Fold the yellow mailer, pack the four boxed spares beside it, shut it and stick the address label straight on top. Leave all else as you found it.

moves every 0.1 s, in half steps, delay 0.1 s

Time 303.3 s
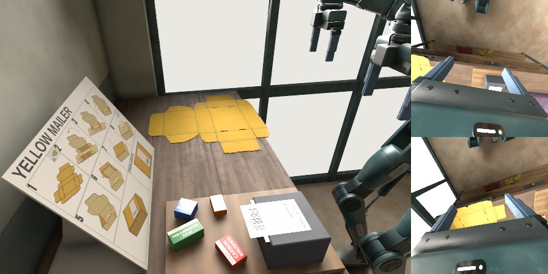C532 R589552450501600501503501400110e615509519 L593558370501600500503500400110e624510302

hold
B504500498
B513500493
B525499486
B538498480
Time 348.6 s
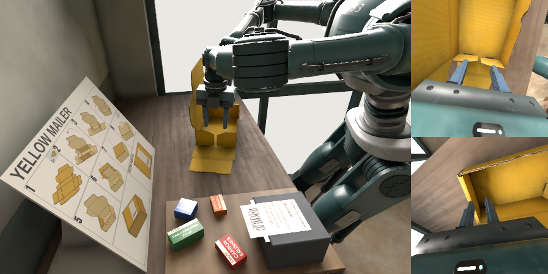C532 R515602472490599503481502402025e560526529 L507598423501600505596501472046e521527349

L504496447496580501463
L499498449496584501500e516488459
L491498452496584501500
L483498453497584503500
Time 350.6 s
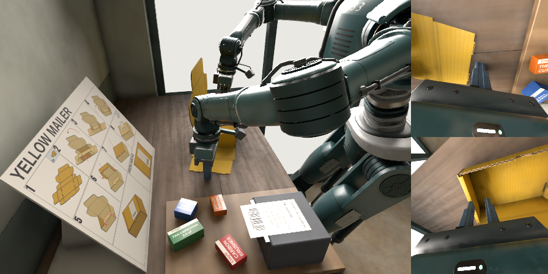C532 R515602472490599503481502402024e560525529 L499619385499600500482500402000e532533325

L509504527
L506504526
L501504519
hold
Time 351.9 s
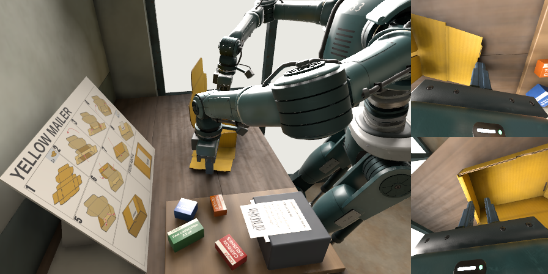C532 R515602472490599504481502402025e560525529 L501616389501600509483509402000e534533323

R500528500 L503480529540500497500
L503484535533500497500
L506488547525502498500
L508494557518502497500
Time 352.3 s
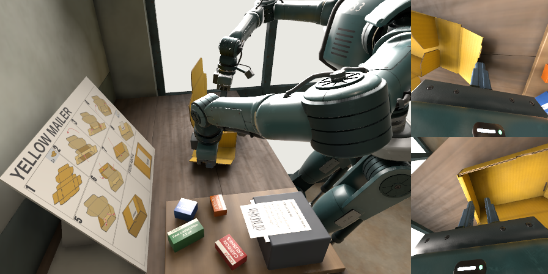C532 R515602472490599504481502402025e560525529 L501612392502594533485533407000e540534316

L510502563
L512508562
L512506551504500500500
L509504538504500500500
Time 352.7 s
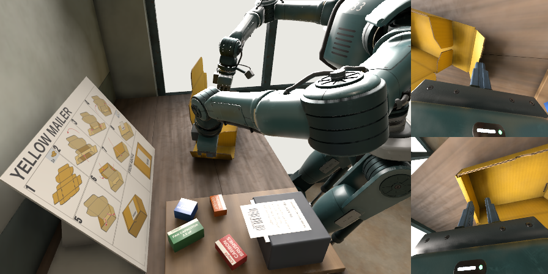C532 R515602473490599506481504402027e560525529 L502607399502592540484540409000e539534317

L508492525511500500500e500496500
L508476525520498501500
L506460532524498501500
L506452536524498501500
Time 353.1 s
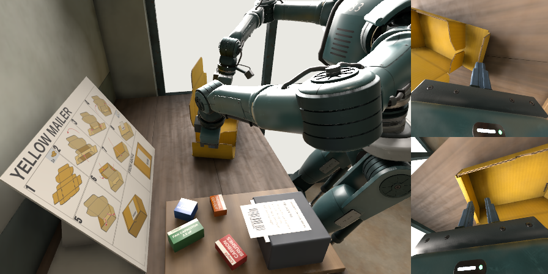C532 R515602473490599505481503402026e560525529 L503603405500589546485546412000e539533317

L504468526517498500500
hold
hold
hold
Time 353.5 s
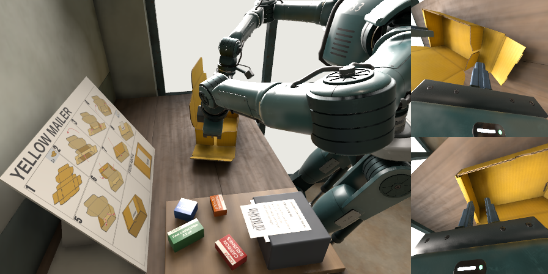C532 R514602473490599505481503402026e560525529 L505596410499583556486556418000e541533315

hold
hold
L496504500
hold
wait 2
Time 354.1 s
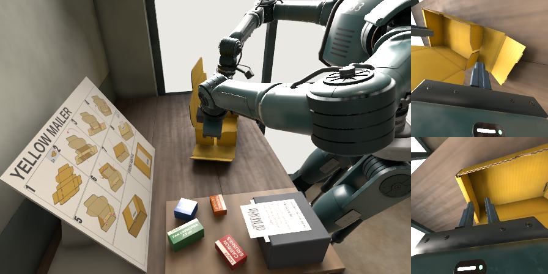C532 R514602473490599505481503402026e560525529 L504596410499582557486556418000e541533315

L491508462492500501500
L485516424486500502500
L481524409485502500500
L483534421488502496500
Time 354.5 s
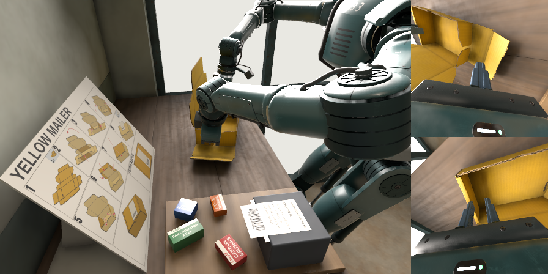C532 R514602473490599505481503402026e560525529 L503598400498586551485550415000e544532313

L485548437493502494500
L490558454500504494500
L494562479506504493500
L497560499512504491500
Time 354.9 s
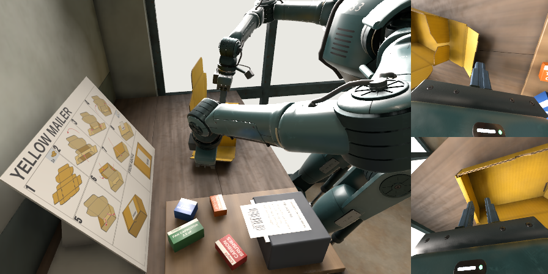C532 R514602473490599505481503402026e560525529 L501608388503587549485549414000e547534310

L501544519522502491500e492526512
L503526529531502492500e497524508
L502512532530500494500
L501504530525500497500e510538503
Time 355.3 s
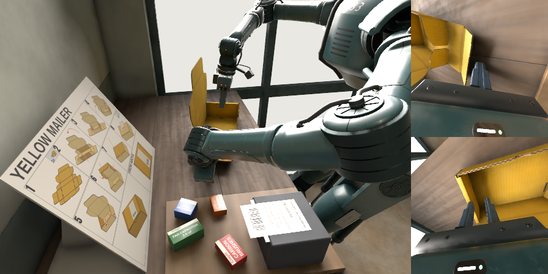C532 R514602473490599505481503402026e560525529 L501616392509577563487563424000e546540312

L502500527520500496500e520554501
L504502526516500496500e516546502
L504500531510498498500e505530507
L503484529506498500500
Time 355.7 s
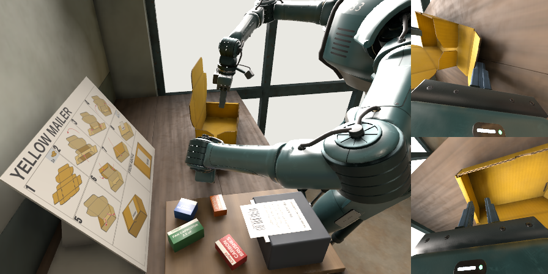C532 R514602473490599505481503402026e560525529 L502615398510568572488573433000e549548312

L502472521501498502500
L501464519497496503500
L503462525493496505500
L504462526490496506500
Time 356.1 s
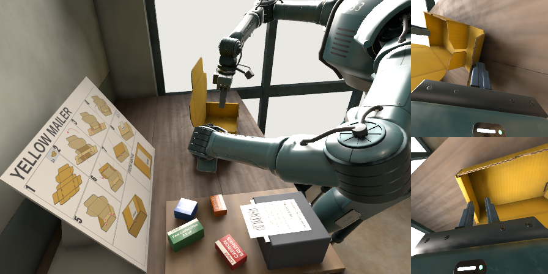C532 R514602473490599505481503402026e560525529 L503609402507569572489573432000e549548312

L503464525487498505500
L502464525483498505500
L502464525481498506500
L502466525481496507500
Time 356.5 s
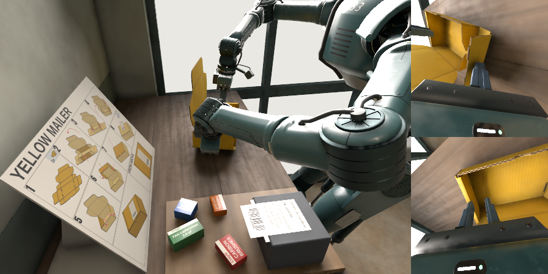C532 R514602473490599505481503402026e560525529 L504602407503576564487564424000e546544313

L502472521485496506500
L498486512
L497496503
hold
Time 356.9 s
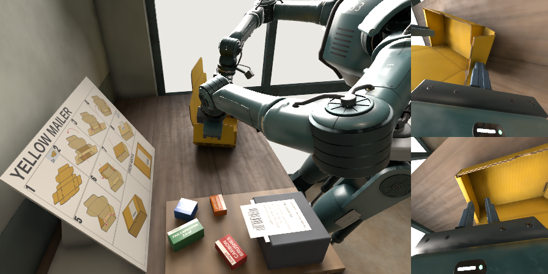C532 R514602473490599505481503402026e560525529 L504597411499582558486557419000e543541315

L498502501
hold
hold
L499502503
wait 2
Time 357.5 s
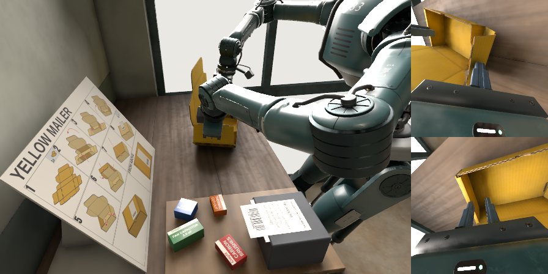C532 R514602473490599505481503402026e560525529 L504596411499582558486557419000e543541315

hold
L498522494506502498540
L499540492512502497540
L499544503518500497540
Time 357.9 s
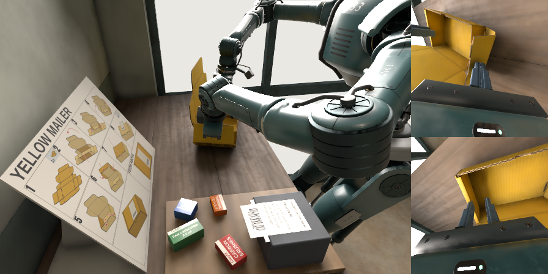C532 R514602473490599505481503402026e560525529 L504598411499581559486558420004e543541315

L501534519520500496539
L504526531517500495500
L506516536512500497500e489512515
L506504541500500500500
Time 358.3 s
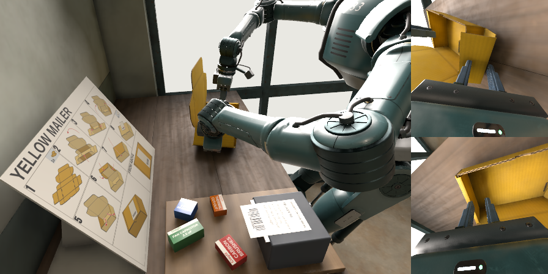C532 R514602473490599505481503402026e560525529 L505605413501572569488569428040e545546315

L505494545490500502500
L506494547482500503500
L507496545477500503500
L503502535469500504500
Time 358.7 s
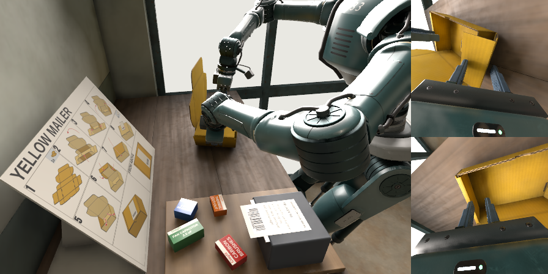C532 R514602473490599505481503402026e560525529 L507604422501575566487565425052e539546321

L502506525464500506500
L500510517462500507500
L498514512462500507500
L497520503462498507500
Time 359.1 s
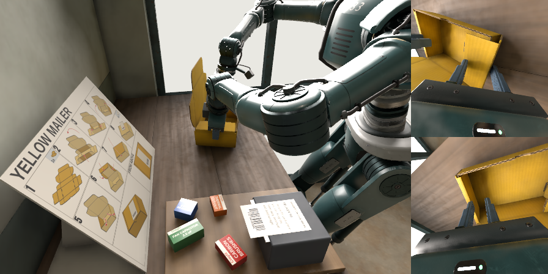C532 R514602473490599505481503402026e560525529 L508604428497589546485545412052e530543332

L497524499462498507500
L497524497462500507500
L497524493464500506500
L496526489467500504500
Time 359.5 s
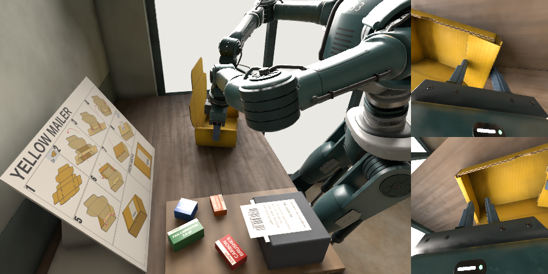C532 R514602473490599505481503402026e560525529 L508608428492598520483519403052e524541344

L495528483473500502500
L497522486484500502500
hold
hold
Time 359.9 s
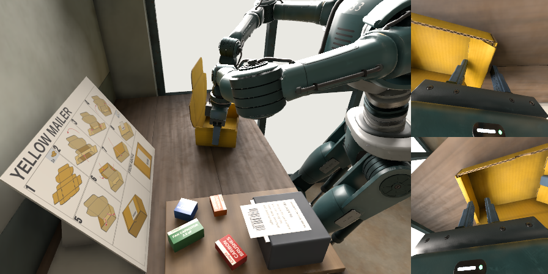C532 R514602473490599505481503402026e560525529 L507612426490599502483500401052e521540352

hold
L497506497499500498460
L497512493499500498460
L496514491500500500460
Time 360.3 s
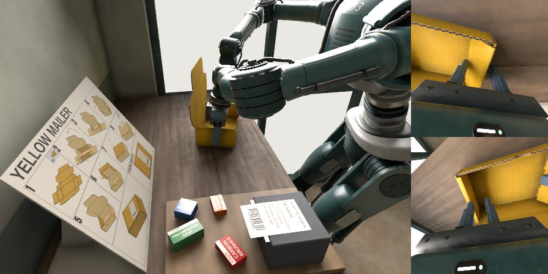C532 R514602473490599505481503402025e560525529 L507613426489599502483500401046e521540352

L496512489498500501462
L496508489
L495504493
L497498499
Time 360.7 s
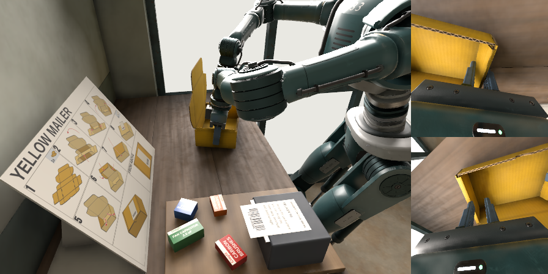C532 R514602472489599504482502402024e560525529 L507614424489599502484500401014e522541351

L497494503
L497492503
L497492503
hold
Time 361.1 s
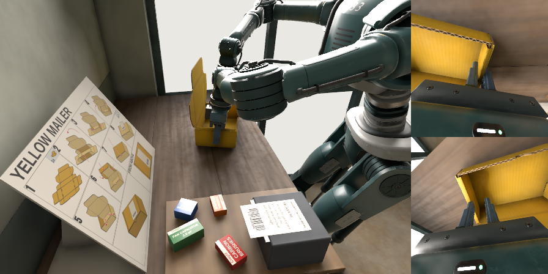C532 R514602472489599504481502402025e560525529 L507613424489599501484499401009e522540351

hold
hold
hold
L499506503
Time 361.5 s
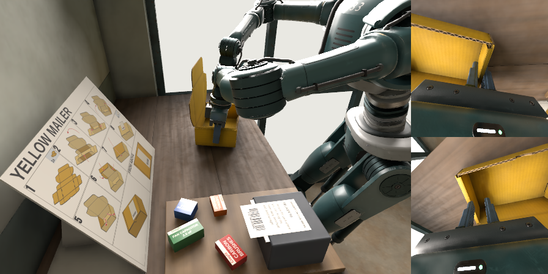C532 R514602472489599504481502402025e560525529 L507613424489599500484498401008e522540352

L499516503
L499522503
L500524504
L500532504
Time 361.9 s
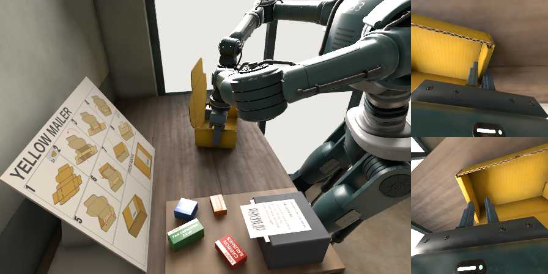C532 R514602472489599504481502402024e560525529 L507614424489599501483499401008e522541351

L500538504
L499540503
hold
hold
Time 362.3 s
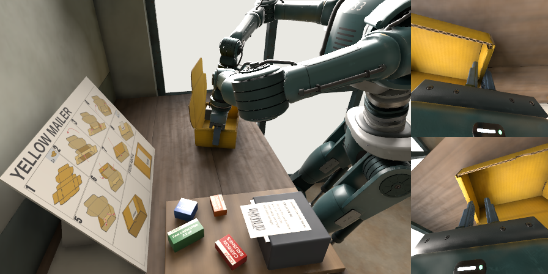C532 R514602472488599504482502402024e560526529 L507614424488599502484500401009e522541351

hold
L501526504500500496516
L501510504
R503526503497500497500 L498474501
